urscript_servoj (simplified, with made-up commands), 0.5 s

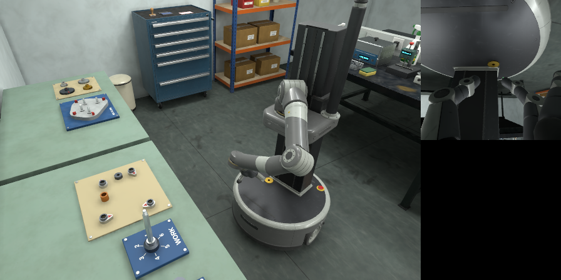R joints -45 104 -41 124 67 78 -5, 142 -85 406, -65 3 -76, -7 -100 2, 46, tips 0 -36 176, 30 125 157, 0 33 178, -30 125 156. Torso joints 562. Base. Camera 1176 678 1551, -54 -62 -58, -75 66 -1
servoj([-0.7904, 1.8209, -0.7117, 2.1729, 1.1677, 1.3697, -0.0830])
rq_move(178)
set_thumb([0.000, -0.036, 0.176])
set_index([0.030, 0.125, 0.157])
set_middle([0.000, 0.033, 0.178])
set_ring([-0.030, 0.125, 0.156])
set_torso([0.562])
set_base([0.000, 0.000, 0.0000])

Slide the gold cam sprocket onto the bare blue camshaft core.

servoj([-0.5944, 1.8780, -0.5184, 2.1796, 1.3502, 1.0648, -0.1362])
rq_move(179)
set_middle([0.000, 0.034, 0.178])
set_base([0.000, 0.000, -0.0001])
